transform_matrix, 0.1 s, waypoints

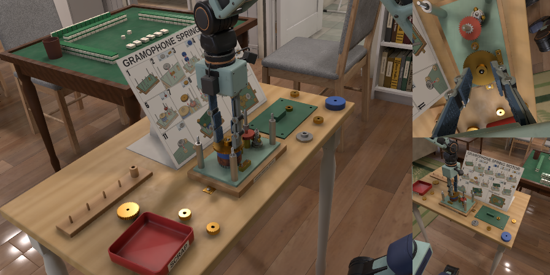R 493 -62 102, 0 -1 -100, -96 28 0, 40. Camera 189 698 611, 36 -77 -53, -92 -37 -10
matrix: -0.281 -0.960 -0.005 0.493 -0.960 0.281 -0.011 -0.062 0.012 0.001 -1.000 0.102; gripper: 0.040

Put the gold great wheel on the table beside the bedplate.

matrix: -0.280 -0.960 -0.004 0.493 -0.960 0.280 -0.012 -0.062 0.012 0.001 -1.000 0.102; gripper: 0.012
